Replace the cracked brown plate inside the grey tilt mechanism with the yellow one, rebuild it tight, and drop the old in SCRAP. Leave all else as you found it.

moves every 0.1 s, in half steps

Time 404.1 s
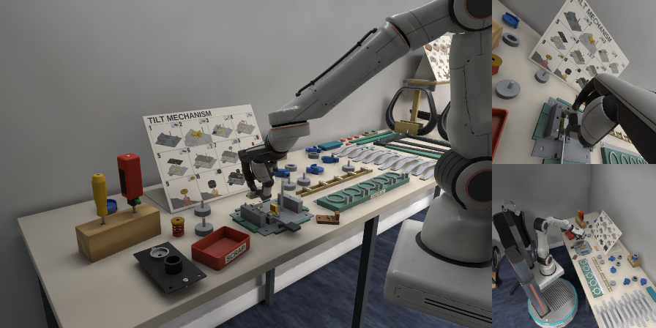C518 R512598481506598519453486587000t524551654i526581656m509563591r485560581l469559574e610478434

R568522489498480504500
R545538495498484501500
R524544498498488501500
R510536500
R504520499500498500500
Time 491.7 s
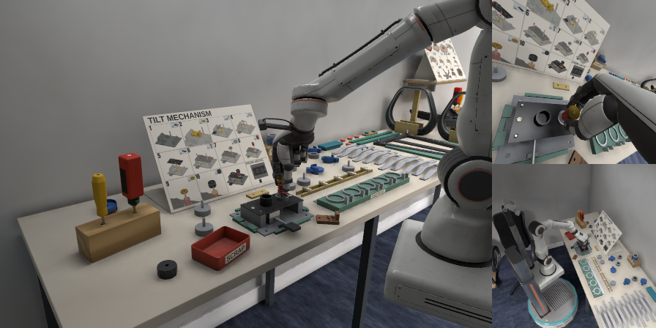C518 R529594495502600501484499599023t522543676i534588678m509586677r486561580l469559572e621477434

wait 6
R501500502
R501502502
R500506500502500499500
R500508500
R500510500
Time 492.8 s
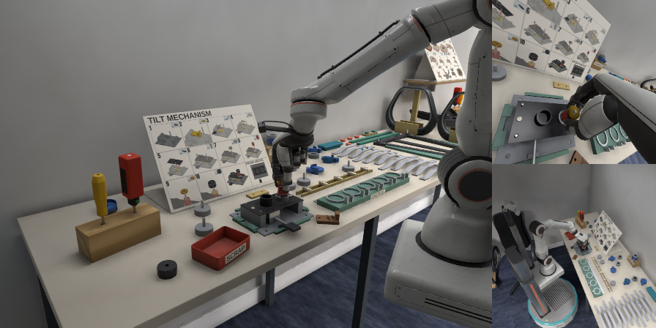C518 R529596495502600502484498599023t522543676i534588678m509586677r486561580l469559572e620477434

R500512500501500502500
R502514499
R503512500
R501508502
R501506502
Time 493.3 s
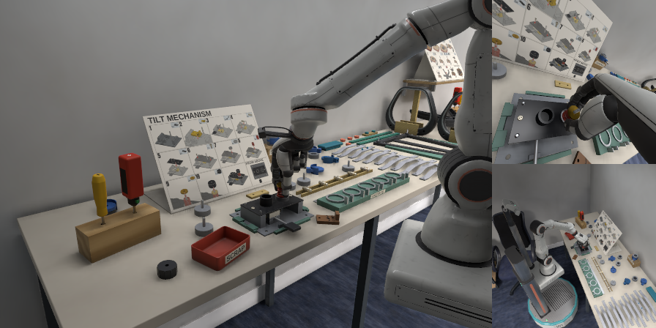C518 R529599495502600503484498599023t522543676i534588678m509586677r486561580l469559572e618477435

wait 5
Rt501506499i499496499m500499500
Rt500499500i500499500m500499500
Ri500501500m500501500
R502502499t500499500i500502500m500502500
Rt500499500i500503500m500503500
Rt500497500i500503500m500503500
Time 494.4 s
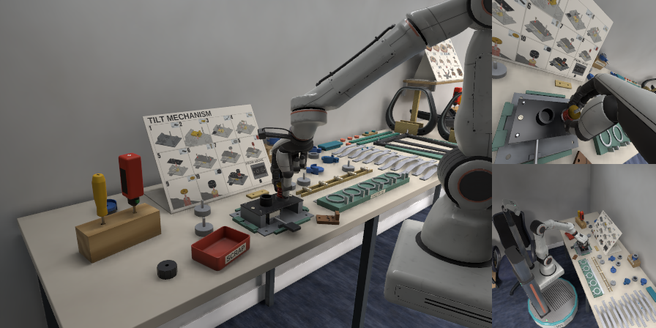C518 R529599495502600503484498599028t521540677i534590678m509588677r486561580l469559572e618478435

Rt500492500i500509500m500511500r500499502l501497503
Rt500492500i500509500m500511501r500497509l500498504
Rt500495500r500499507l501497508
R501498502r500499504l500500505
R501494502m500501500r500500503l501500503
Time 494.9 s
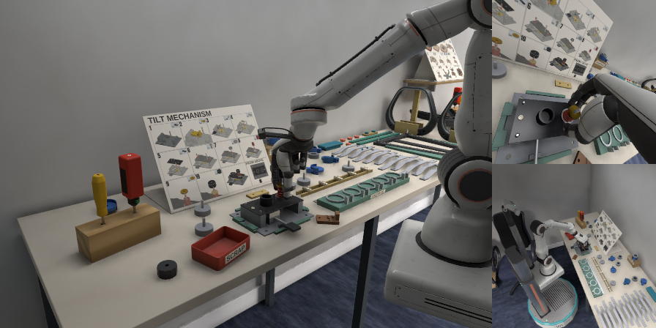C518 R529599495502600503484498599046t521532677i534600678m509600678r486559587l469556580e618477435

R503490500m500501500l500500502
R502484499r500500503l500500502
R502478499r500500503l500500502
R500472500r500500503l501500502
R501472502
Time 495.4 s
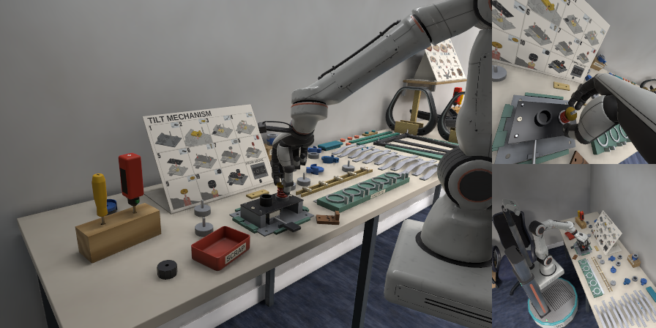C518 R529595495502600503484498599047t521532677i534600678m509600678r486558592l469556583e621477434

R501476502r500499502l501499502
R500484500
R500492500
hold
hold
hold
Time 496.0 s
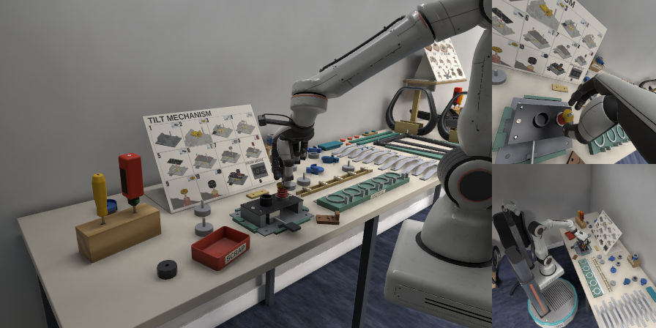C518 R529591495502600503484498599047t521532677i534600678m509601678r486557594l470555585e623477433

hold
R502488499t500497500i500504500m500504500
R500476497500498500500
R492468491500496500500
R484468480498496501500
R467474462498494501500
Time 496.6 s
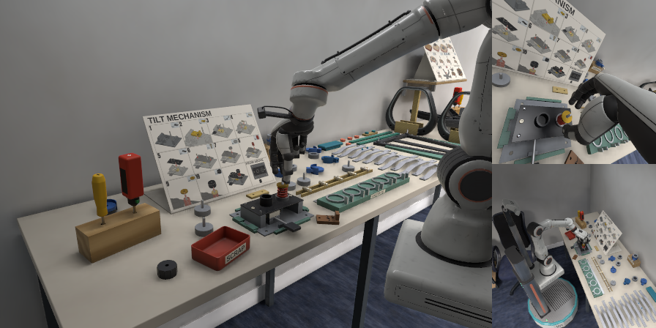C518 R527585492501600503482498598054t521529677i534604678m509604678r486557594l470555585e626477432

R453486448499494498500
R441502432499492498500
R433514423498492501500
R433518420498494501500
R429520418498492501500
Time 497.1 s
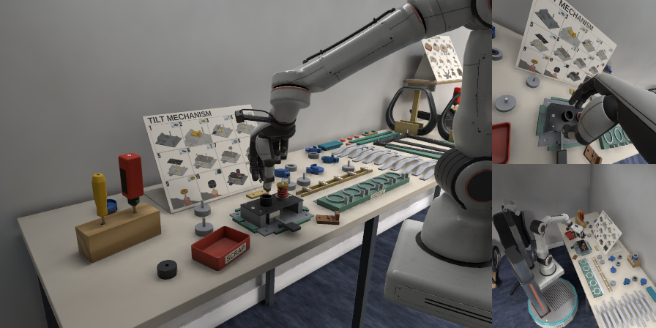C518 R511586474502600503476498597054t521529677i534604678m509604678r486557594l470555585e615478433

R429520418496492501500
R430520420496492501500
R430520420497492503500
R430520420497492503500
R430520420497492503500
